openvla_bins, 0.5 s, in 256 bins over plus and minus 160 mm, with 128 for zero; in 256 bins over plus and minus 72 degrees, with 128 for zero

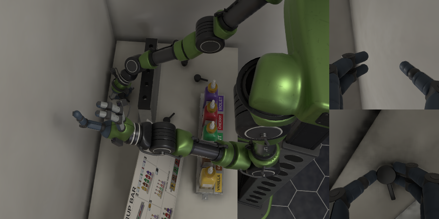R -195 -65 1704, -12 35 93, 79 -53 30, 23, tips 0 -18 144, 12 22 146, -12 21 146. L -176 8 893, -48 -38 -79, -87 18 45, 50, tips 0 34 146, 12 -33 147, -12 -33 147. Base. Camera 1548, -1 -41 -91

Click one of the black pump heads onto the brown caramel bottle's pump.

128 121 107 128 128 128 14 128 130 127 128 125 127 128 124 126 128 128 128 128 128 128 102 128 128 128 128 128 128 128 128 128 128 128 128
